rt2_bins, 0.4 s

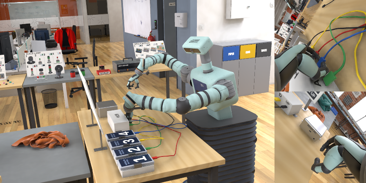R 497 -333 131, 0 1 -100, 100 0 0, 14, tips 14 21 90, 14 58 91, 6 36 62. L 634 36 33, 10 1 -99, 9 100 2, 2, tips 19 -30 90, 15 -52 92, 5 -38 53. Base. Camera 1009 1603 696, -26 -92 -28, -96 28 -5

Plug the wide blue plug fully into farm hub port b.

0 128 128 128 128 128 128 211 128 128 128 128 128 128 128 128 128 131 129 128 128 128 128 255 128 128 128 128 128 128 128 128 128 128 128 128
